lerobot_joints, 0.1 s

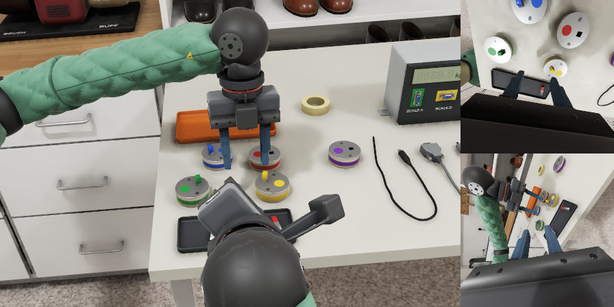R joints 80 0 -76 105 -107 41 -116, 521 469 171, -8 91 -41, 63 -27 -73, 30. L joints -41 78 58 113 -85 106 -63, 511 682 83, 1 -12 -99, 98 19 -1, 52. Torso joints 439. Camera 552 13 585, -8 80 -59, 100 6 -5
{"right_j1.pos": 80.3, "right_j2.pos": -0.3, "right_j3.pos": -75.8, "right_j4.pos": 104.8, "right_j5.pos": -107.4, "right_j6.pos": 40.6, "right_j7.pos": -115.9, "right_grip.pos": 27, "left_j1.pos": -41.0, "left_j2.pos": 78.4, "left_j3.pos": 58.4, "left_j4.pos": 113.3, "left_j5.pos": -85.5, "left_j6.pos": 106.1, "left_j7.pos": -63.3, "left_grip.pos": 48, "t1.pos": 438.8}

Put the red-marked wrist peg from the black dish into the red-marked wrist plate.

{"right_j1.pos": 80.3, "right_j2.pos": -0.4, "right_j3.pos": -75.8, "right_j4.pos": 104.9, "right_j5.pos": -107.4, "right_j6.pos": 40.6, "right_j7.pos": -115.8, "right_grip.pos": 27, "left_j1.pos": -41.3, "left_j2.pos": 82.6, "left_j3.pos": 55.2, "left_j4.pos": 116.0, "left_j5.pos": -86.3, "left_j6.pos": 102.7, "left_j7.pos": -54.8, "left_grip.pos": 38, "t1.pos": 438.8}
